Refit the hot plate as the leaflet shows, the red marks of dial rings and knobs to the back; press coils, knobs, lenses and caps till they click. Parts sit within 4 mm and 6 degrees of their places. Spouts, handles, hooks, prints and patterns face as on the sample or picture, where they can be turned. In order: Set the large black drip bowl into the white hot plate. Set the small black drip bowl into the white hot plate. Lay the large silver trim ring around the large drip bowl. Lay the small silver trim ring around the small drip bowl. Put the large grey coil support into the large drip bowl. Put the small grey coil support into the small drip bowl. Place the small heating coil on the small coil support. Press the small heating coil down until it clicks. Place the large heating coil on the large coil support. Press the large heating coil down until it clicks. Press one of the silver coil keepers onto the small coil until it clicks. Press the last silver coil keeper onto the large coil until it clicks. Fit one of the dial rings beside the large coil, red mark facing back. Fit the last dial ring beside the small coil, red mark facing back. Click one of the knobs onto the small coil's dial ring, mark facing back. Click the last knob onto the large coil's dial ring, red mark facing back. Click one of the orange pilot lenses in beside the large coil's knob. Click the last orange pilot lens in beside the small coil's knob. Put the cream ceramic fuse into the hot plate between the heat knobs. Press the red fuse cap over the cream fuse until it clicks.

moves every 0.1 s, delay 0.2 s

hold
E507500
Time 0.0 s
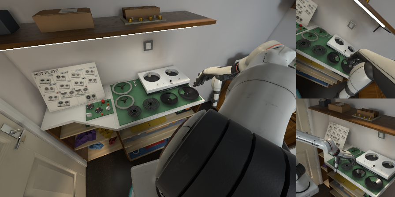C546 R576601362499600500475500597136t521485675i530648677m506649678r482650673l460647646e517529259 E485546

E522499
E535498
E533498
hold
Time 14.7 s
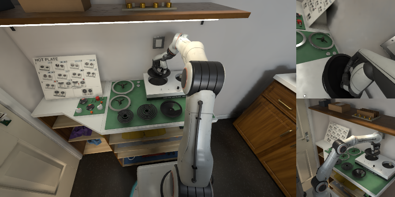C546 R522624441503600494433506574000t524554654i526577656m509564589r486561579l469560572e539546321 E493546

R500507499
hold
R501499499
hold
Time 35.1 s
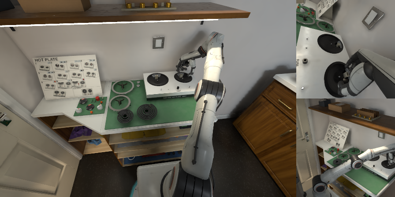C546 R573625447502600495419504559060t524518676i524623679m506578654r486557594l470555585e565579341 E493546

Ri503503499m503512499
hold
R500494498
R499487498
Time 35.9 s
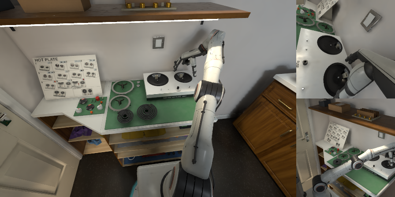C546 R572621447502600495419504559136t522486676i534646678m509648678r486557594l470555585e564580341 E493546

R460501489t500512500i500489500m500488500
R455502488501500500500t500512500i500490500m500488500
R450501487t500513500i500489500m500488500
R447501486501501501500t500512500i500489500m500488500
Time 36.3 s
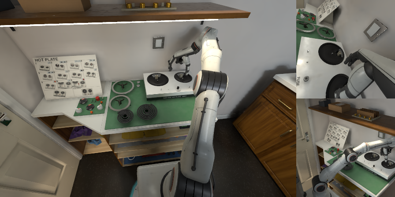C546 R557617443502600496419504559105t522503677i534628678m509631678r486557594l470555585e555561332 E493546

R447502486501501501500t500511500i500489500m500488500
R449502486t500510500i500488500m500488500
R449502487501500501500t500510500i500488500m500488500
R447502487t500509500i500487500m500488500
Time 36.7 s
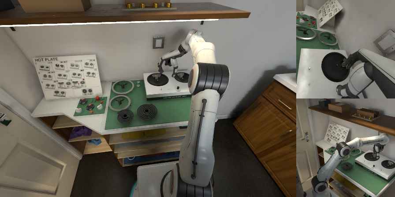C546 R537618439502600496420503560079t522516677i534615678m509617678r486557594l470555585e545549323 E493546

R447502486501501501500t500509500i500487500m500488500
R448502486t500509500i500488500m500487500
R449502486t500510500i500493500m500494500
R448503487501500501500t500510500m500495500
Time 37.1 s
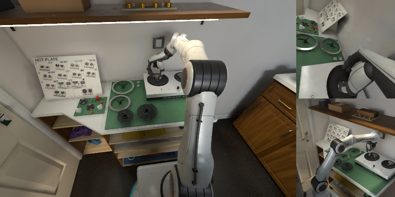C546 R511620433501600497421503561048t522529677i534598678m509600678r486557594l470555585e537543316 E493546

R449503487502500501500t500502499i500497499m500497499r500500499l500500499
R449503486t499500500i500499500m500498500l501500500
R450504486501501501500t500499500
R456512489t500507499i499498499m500497499r499500499l500500499
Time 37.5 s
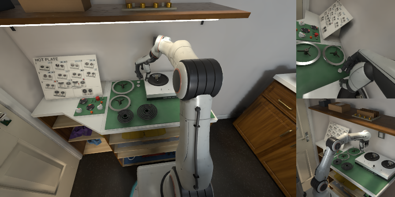C546 R489622428501600499421502561029t522540677i534590678m509591678r486557594l470555585e530540311 E493546

R463520491501500501500t500502500i500501500m500499500r499500500l500500501
R476528493t500502500i500500499m500499500l500500501
R487532495t500505499i500498499m500498499r500500498l500500498
R496527498t500501500i500501500m500501500r500500501l501500500
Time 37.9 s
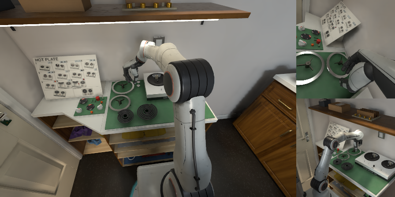C546 R469627423501600499421501562024t522543676i533588678m509589677r486557593l470555584e524540310 E493546

R500518499r500500501
R502508499l500500501
hold
hold
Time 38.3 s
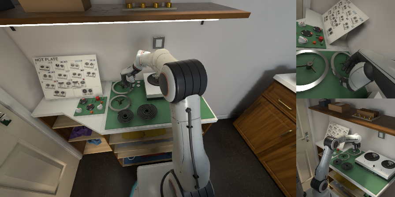C546 R465639422500600499421501562024t522544676i533590678m509589678r486557594l470555584e522541312 E493546

hold
Rl501500500
hold
hold
R502499500
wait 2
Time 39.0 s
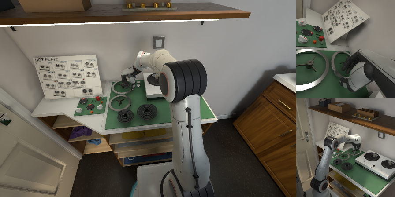C546 R465639422500600500421500562026t521543676i534590678m509590678r486557594l470555585e522541312 E493546

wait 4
R501504499
R501508499500501501500
R501511499
R501510498
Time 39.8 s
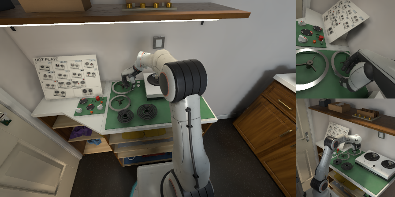C546 R465640422500600500421500562026t521543676i534590678m509590678r486557594l470555585e522542312 E493546

R500510499
R500508499
R501504499
hold
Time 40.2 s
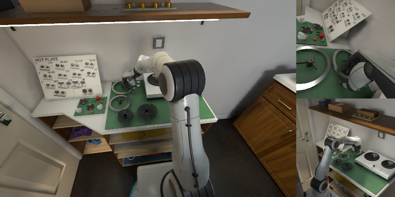C546 R465645422499600500422500562026t521543676i534590678m509590678r486557594l470555585e522542314 E493546

hold
Rt500502500i500498500m500498500
Rt500504500i500496500m500495500
hold
Rt500503500i500496500m500495500
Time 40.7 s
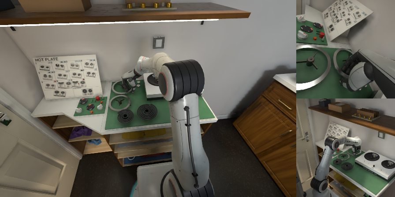C546 R465646422499600500422500562024t521544676i534589678m509589678r486557594l470555585e522543314 E493546

Rt500503500i500496500m500495500
Rt500503500i500496500m500495500
Rt500503500i500496500m500495500
Rt500498500i500496500m500501500
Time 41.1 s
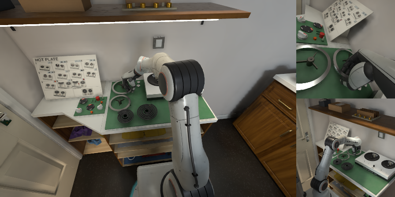C546 R465646422499600500422500562014t522548676i534584678m509583678r486557594l470555585e522543314 E493546

Ri500495500
Rt500506498i500499499m500496498r500500499
Rt501517496i499496498m500491497r500500496l500501497
Rt502526492i498492496m499487495l501500496
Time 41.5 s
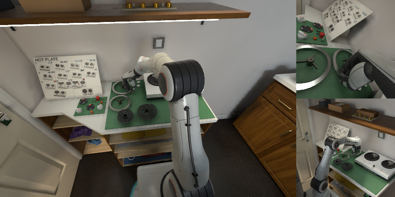C546 R465646422499600500422500562014t522546677i534580678m509582678r486557594l470555585e522543314 E493546

Rt502525492i498489496m499488495r500500496l501501496
Rm499487494r500500496l501501496
Rr500500496
Rr500501496l501501497
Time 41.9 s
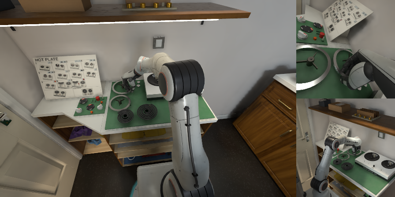C546 R465646422499600500422500562009t522550676i534581678m509580678r486557589l470556580e522543314 E493546

Rr500501496l500501497
R501498499
R501491499r500501496l500501497
R501482499
